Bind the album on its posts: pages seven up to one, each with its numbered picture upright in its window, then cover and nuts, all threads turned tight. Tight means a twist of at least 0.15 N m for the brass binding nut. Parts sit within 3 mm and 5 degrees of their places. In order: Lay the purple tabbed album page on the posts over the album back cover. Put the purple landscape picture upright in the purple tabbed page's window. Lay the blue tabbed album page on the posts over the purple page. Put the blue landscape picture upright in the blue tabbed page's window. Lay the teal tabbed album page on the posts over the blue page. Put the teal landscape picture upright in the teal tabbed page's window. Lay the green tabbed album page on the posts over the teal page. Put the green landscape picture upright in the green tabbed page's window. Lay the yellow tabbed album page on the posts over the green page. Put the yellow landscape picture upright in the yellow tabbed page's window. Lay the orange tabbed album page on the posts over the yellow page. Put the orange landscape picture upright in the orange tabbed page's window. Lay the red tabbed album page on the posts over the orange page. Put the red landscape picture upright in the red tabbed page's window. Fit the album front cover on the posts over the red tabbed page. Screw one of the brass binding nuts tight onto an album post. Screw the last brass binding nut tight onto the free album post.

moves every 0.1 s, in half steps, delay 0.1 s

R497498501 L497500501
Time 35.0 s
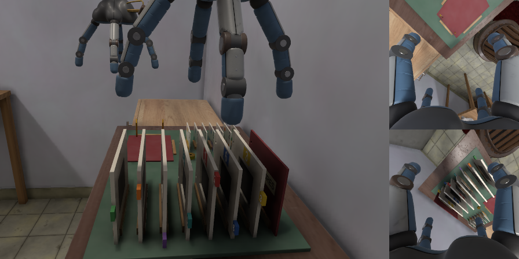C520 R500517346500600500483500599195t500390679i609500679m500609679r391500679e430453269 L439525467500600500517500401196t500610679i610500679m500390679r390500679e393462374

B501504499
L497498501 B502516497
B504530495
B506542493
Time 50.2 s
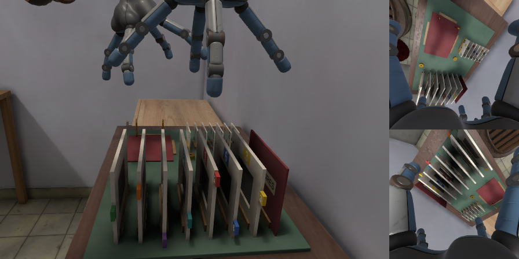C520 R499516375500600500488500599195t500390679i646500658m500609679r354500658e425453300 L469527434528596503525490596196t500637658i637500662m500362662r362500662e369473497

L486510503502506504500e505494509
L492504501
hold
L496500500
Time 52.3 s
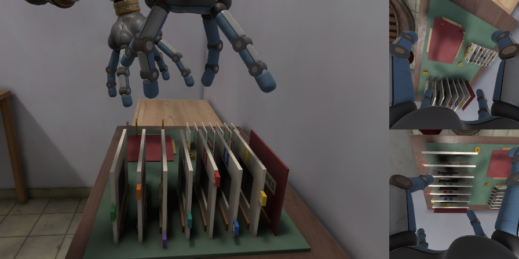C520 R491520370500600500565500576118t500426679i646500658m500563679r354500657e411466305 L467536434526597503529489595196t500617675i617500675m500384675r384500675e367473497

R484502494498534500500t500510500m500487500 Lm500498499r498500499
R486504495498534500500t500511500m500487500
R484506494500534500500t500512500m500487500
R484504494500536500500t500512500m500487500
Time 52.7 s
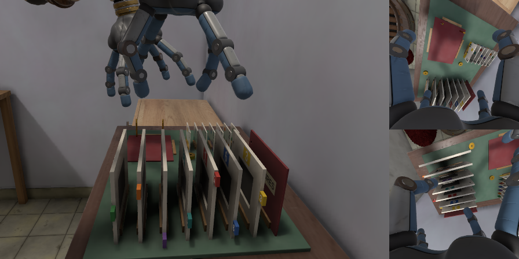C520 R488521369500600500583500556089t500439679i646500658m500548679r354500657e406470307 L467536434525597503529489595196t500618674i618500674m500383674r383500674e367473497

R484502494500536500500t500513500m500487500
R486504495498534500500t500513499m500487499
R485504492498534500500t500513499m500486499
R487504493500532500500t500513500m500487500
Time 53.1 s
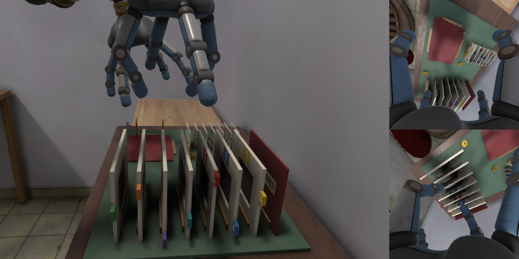C520 R485522367500600500595500531057t500456679i646500658m500532679r354500657e401474310 L467536434525597503529489595196t500618674i618500674m500382674r382500674e367473497

R486504495500530500500t500511500m500488500e489508505
R490502497500524500500t500511500m500487500
R492500497500514500500t500512500m500494499
R494500497500506500500t500512500m500493499
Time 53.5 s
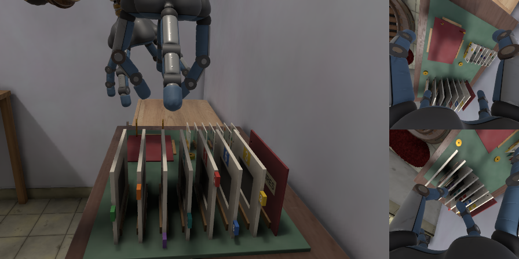C520 R484523367500600500599500513028t500471679i646500657m500518679r354500657e398476312 L467536434526597503529489595196t500618674i618500674m500382674r382500674e367474497

Rt500512500
R498498500t500507500m500499500
Rt500507496i497500502m500487494r503500502
Rt500502500i501500500m500499500r499500500
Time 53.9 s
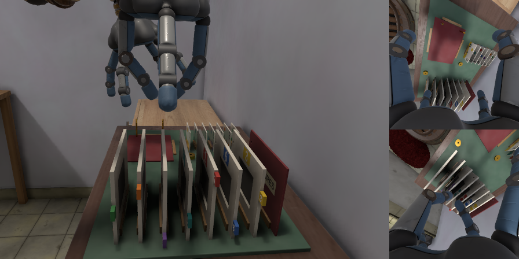C520 R483523367500600500599500512011t500483678i645500658m500513678r355500658e398476312 L467536434526597503529489595196t500618674i618500674m500382674r382500674e367474497

Rt500503499i501500500m500496498r499500500
R496498500t500512494i496500503m500486490r504500503
Rt500500501i500500501m500504502r500500501
R496498500t500501500m500500501
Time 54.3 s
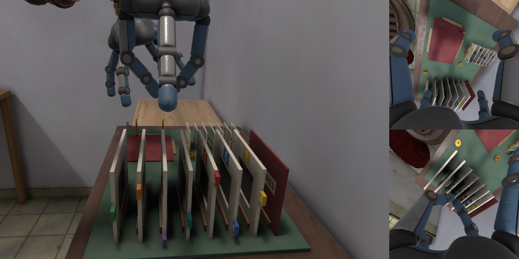C520 R483523367500600500599500513000t500489676i641500662m500506674r359500662e397476312 L467536434526597503529489595196t500618674i618500674m500382674r382500674e367474497

Rt500497502i500500499m500504503r500500499
Rt500499502i503500497m500505503r497500497
Ri504500496r496500496
Ri505500496r495500496
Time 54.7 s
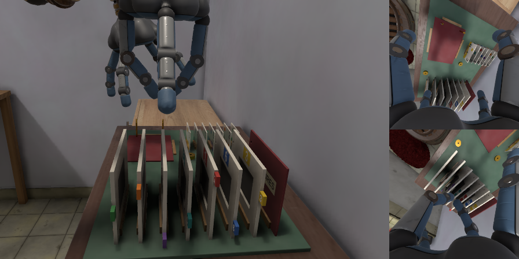C520 R483523367500600500599500513007t500486679i641500662m500512678r359500662e397476312 L467536434526597503529489595196t500618674i618500674m500382674r382500674e367474497

R498496500i505500496r495500496
Ri504500496r496500496
Ri502500498r498500498e510506497 Le506508501
Ri503500498r497500498e510512497 Le508514501
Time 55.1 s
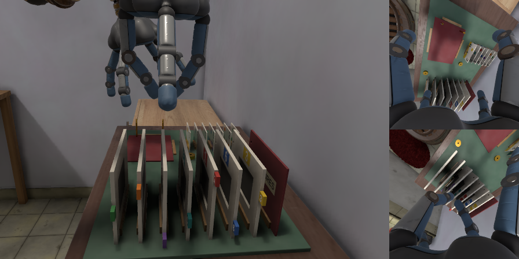C520 R483523367500600500599500513008t500486679i643500660m500514679r357500660e398476312 L467536434526597503529489595196t500618674i618500674m500382674r382500674e368474497

Ri504500496r496500496e512514497 L498496500500502500500e508516501
Ri502500498r498500498e512512497 Le508516501
Re514516497 Le510518501
R496498500e514518497 Le510520501
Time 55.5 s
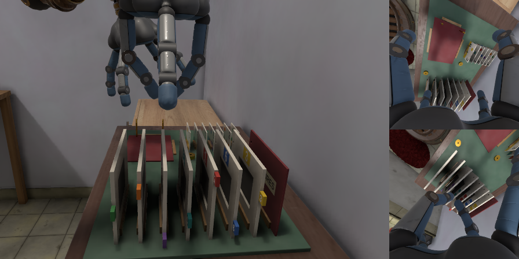C520 R483523367500600500599500513008t500486679i646500657m500514679r354500657e399480311 L467536434526597503530489595196t500618674i618500674m500382674r382500674e368478498

Re517520496 Le512524501
Re519520496 Le512526503
Re519522496 Le514526503
Re525518489 Le516528504
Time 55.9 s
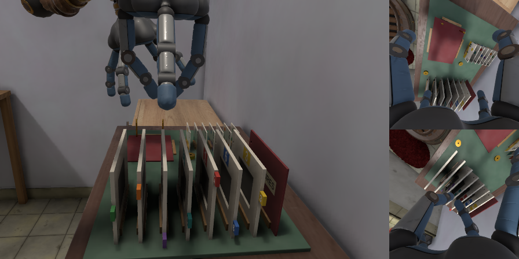C520 R483522367500600500599500513008t500486679i646500657m500514679r354500657e402486311 L467536434526597503530489595196t500618674i618500674m500382674r382500674e370484499

R498498500e535512469 Le516530502
Re541504458 Le516532502
Re543500456 Le518532502
Re543498458 Le518532502
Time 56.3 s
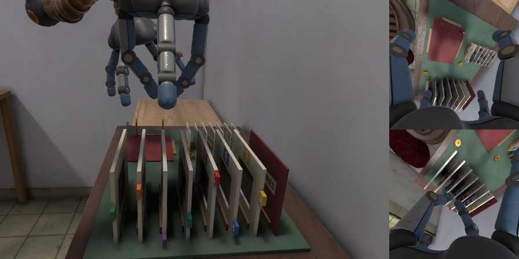C520 R483522367500600500599500513008t500486679i646500657m500514679r354500657e409488303 L467536434526597503530489595196t500618674i618500674m500382674r382500674e373491500

Re540498462 Le520532502
Re540498466 Le520530502
Re537498470 Le520530502
Re535498471 Le522530502
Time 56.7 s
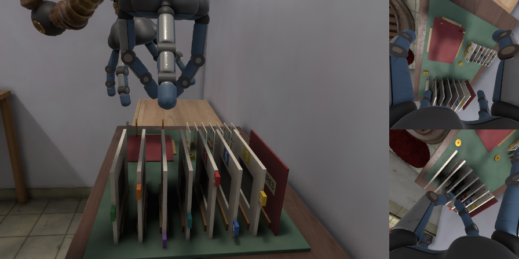C520 R483522367500600500599500513008t500486679i646500658m500514679r354500657e417488295 L467536434526597503530489595196t500618674i618500674m500382674r382500674e376498500

Re535498475 Le522530502
Re532500479 Le522530502
Re530502483 Le522528502
Re528502485 Le524528500
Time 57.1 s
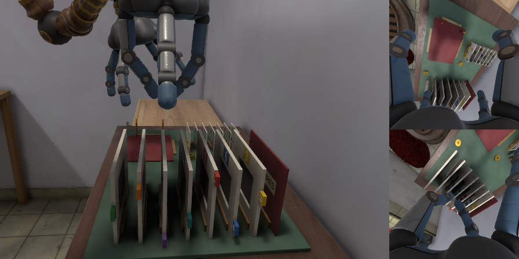C520 R483522367500600500599500513008t500486679i646500658m500514679r354500657e423489290 L467536434526597503530489595196t500618675i618500674m500382674r382500674e380505501

Re528502485 Le524528500
Re528502487 Le524528502
Re527502489 Le526526501
Re525502489 Le526526501
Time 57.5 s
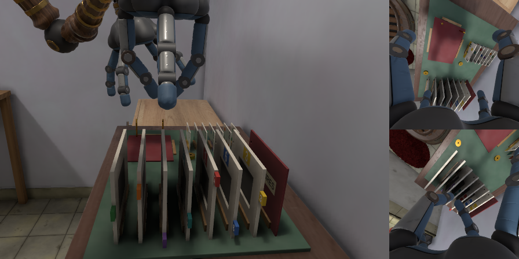C520 R483522367500600500599500512008t500486679i646500658m500514679r354500657e429490286 L467536434526597503530489595196t500618675i618500674m500382674r382500674e384512501

Re525504491 Le526526501
Re523504492 Le526526501
Re523504492 Le528520505
Re521506494 Le531512513
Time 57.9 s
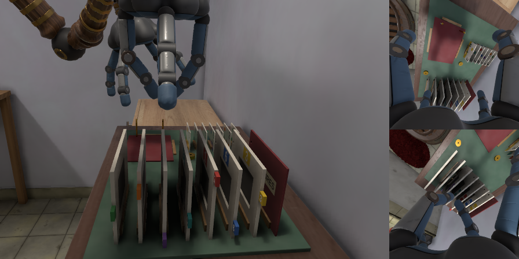C520 R483522367500600500599500513008t500486679i646500658m500514679r354500657e433491284 L467536434526597503530489595196t500618675i618500674m500382674r382500674e389517502

Re521506496 Le534504520
R498500500e517504496 L498500500e532498521
Re514502497 L498500500500500500500e526496519
Re512502497 Le520496516
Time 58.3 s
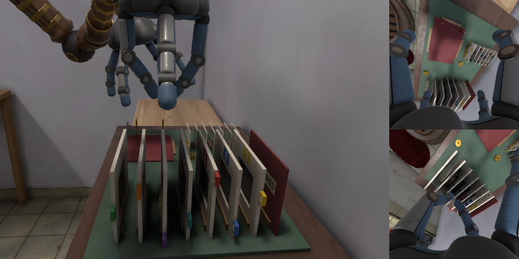C520 R483523367500600500599500513008t500486679i646500658m500514679r354500657e437492282 L467536434526597503530489595196t500618675i618500674m500382674r382500674e396518506

Re510502499 Le519496514
Re508502501 Le515496512
Re508500501 Le511498507
hold
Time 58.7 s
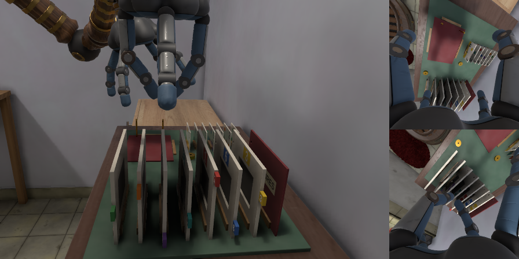C520 R483522367500600500599500513008t500486679i646500658m500514679r354500657e438492282 L467536434526597503530489595196t500618675i618500674m500382674r382500674e399517509

Re506502501 L498502502e508500505
hold
L496500500
hold
